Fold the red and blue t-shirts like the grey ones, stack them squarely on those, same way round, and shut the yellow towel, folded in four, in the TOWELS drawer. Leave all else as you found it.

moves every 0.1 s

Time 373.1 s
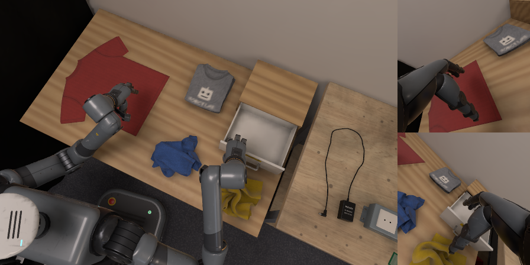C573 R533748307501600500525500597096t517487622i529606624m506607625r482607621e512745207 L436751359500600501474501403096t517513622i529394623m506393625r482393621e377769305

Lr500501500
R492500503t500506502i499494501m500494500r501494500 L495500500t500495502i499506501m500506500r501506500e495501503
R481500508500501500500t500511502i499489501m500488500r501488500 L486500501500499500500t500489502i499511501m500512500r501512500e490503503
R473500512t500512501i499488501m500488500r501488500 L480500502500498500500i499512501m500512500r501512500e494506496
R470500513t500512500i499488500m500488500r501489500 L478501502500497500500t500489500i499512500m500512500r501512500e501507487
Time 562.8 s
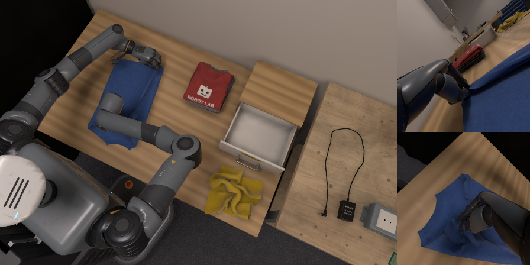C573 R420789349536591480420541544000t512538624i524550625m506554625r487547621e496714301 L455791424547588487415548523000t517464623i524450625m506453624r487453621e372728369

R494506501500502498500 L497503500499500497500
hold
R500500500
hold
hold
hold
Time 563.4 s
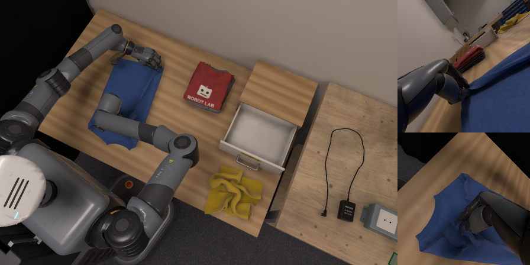C573 R419790349537591479421542545000t512538624i524550625m506554625r487547621e494715302 L455791424548587487416550523000t517464623i524450625m506453624r487453621e373729368

R501501500 L501500500t504473489
R502501499t507526490i499488495m500494497r500504500 L502500500t503479492i499513494m500504497r500496500
R503502499t506507496i500503499m500505499r499514502 L503501499t501495498i500498499m500491500r499487501
R503502499t505488500i502518500m500510499r498524502 L503502499t500511501i501485501m500477503r498477502
R503501499t504482500i502517500m500515499r499516500 Lt500515501i502482500m500481501r499484500
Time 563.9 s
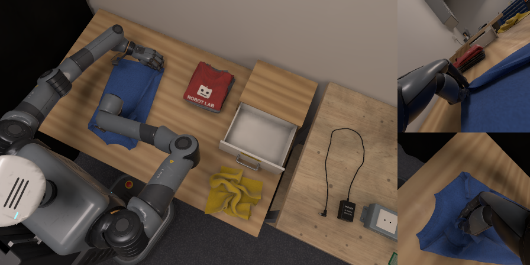C573 R420791349537591480421542545010t516534623i525560625m506561624r486565623e494715301 L456792424548587487416550523011t517467623i525442625m506438626r486436623e374729368

R502501499t503480500i502519499m500514500r499507498 Lt500516501i501484500m500488499r499493499
R496500501501500502500t501490500i501509500r500505498 L497500501501500502500i501491499m500495498r500496498
R490499502502499504500t500498500m500503501 L491501502502500505500t500507501r500496499
R486498504502497505500 L486501503502500507500t499506501
R483498504503497506500i500499500e496501502 L482500504502500509500t499506501
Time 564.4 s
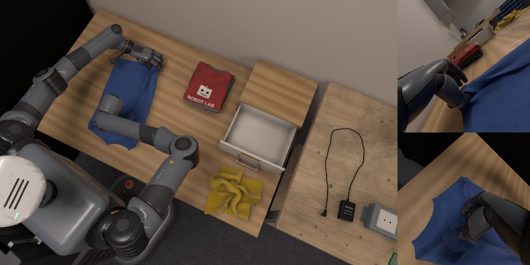C573 R416791350531593483418536544035t517521623i526573625m506572625r485572621e494716301 L452791425541591489413542524031t517476623i526429624m506429624r485429621e370728369

R482497504504497507500 L482499504502500510500
R483495504504496507500 L483498504502500509500t500505500e485489505
R485494504503496506500 L486497503502500508500t500504500
R488494503502497505500 L487496503502500507500t500502500
R490492501502497504500 L486492503501500505500t500498500
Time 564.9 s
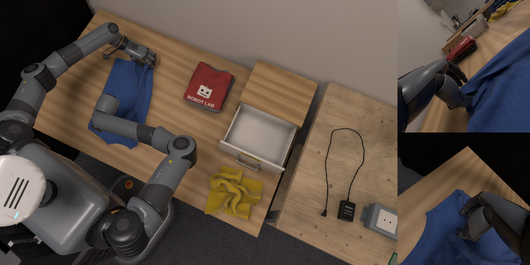C573 R407788352522597490412524541034t517521623i526572625m506572625r485572621e492717301 L443790427526596493407527525036t517481623i526429624m506429624r485429621e362723371

R490489500502497504500 L483488505501500504500t500496500
R487486500502496504500 L477484507502500505500t500495500i500501500m500501500r500504500
R485485500502495505500 L473484508501500505500t501490498i500505499m500503499r501506500
R481487500502494506500 L468487509501501506500t501487497i499508499m500504499
R479491500502494506500 L466490511502501507500t500502501i500499501m500499501r500497500
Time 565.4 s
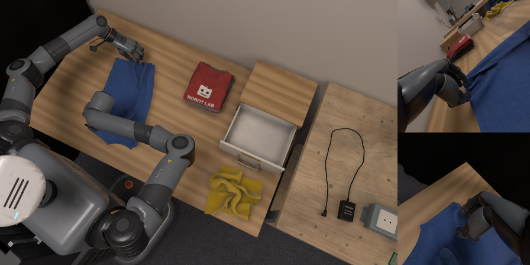C573 R399782353514599495407515534034t517521623i526572625m506572625r485572621e491717302 L430783431518598495405519526022t517471622i525433624m506432623r486434621e353718371

R479494500502495506500 L466493511502500507500m500497501
R480496500502496505500 L468496510502500507500
R482498499501496504500 L473498508501500507500t500503500i500498500e493490500
R485499500501497504500 L478499506501500505500e495491501
R492500500 L488499504501500503500
